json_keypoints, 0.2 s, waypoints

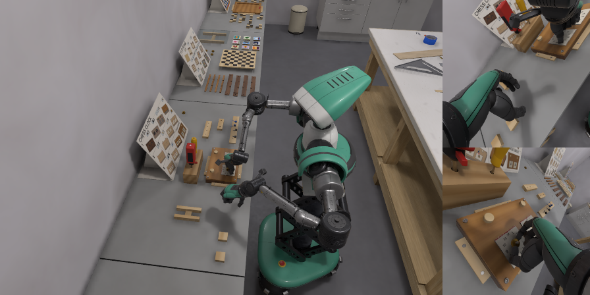R 441 -4 905, 1 0 -100, 42 -91 1, 8, tips 17 31 107, 18 62 108, 7 46 63, -10 43 56, -22 41 51. L 392 268 994, 0 0 -100, -91 42 0, 44, tips 15 -17 124, 24 -77 125, 7 -77 125, -10 -40 66, -21 -39 59. Base. Camera 334 1166 2155, 9 -73 -68, -99 -13 1
{"right": {"points": [440.4, -3.3, 1024.6, 435.1, 9.1, 904.6, 447.1, -16.5, 904.7], "thumb": [16.9, 30.7, 106.8], "index": [18.1, 62.5, 108.5], "middle": [6.6, 45.5, 62.6], "ring": [-10.0, 43.0, 55.7], "little": [-21.7, 41.5, 50.9]}, "left": {"points": [391.4, 267.5, 1113.6, 362.4, 281.2, 993.5, 420.9, 253.9, 993.6], "thumb": [14.9, -17.2, 124.2], "index": [23.8, -76.5, 125.2], "middle": [6.6, -76.7, 125.1], "ring": [-10.0, -40.3, 65.8], "little": [-21.5, -38.7, 59.5]}, "base": [0.0, 0.0, 0.000]}

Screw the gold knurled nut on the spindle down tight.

{"right": {"points": [441.6, -2.9, 1024.3, 431.7, 6.8, 904.2, 452.6, -15.1, 904.5], "thumb": [16.9, 28.7, 106.8], "index": [18.1, 63.5, 108.5], "middle": [6.7, 44.7, 63.2], "ring": [-10.1, 43.3, 55.5], "little": [-21.3, 41.5, 50.9]}, "left": {"points": [391.2, 266.9, 1113.8, 362.3, 280.6, 993.7, 420.6, 253.4, 993.9], "thumb": [15.0, -17.8, 124.3], "index": [23.7, -75.7, 125.1], "ring": [-10.0, -40.4, 65.4], "little": [-21.3, -38.6, 59.5]}, "base": [0.1, -0.1, 0.000]}
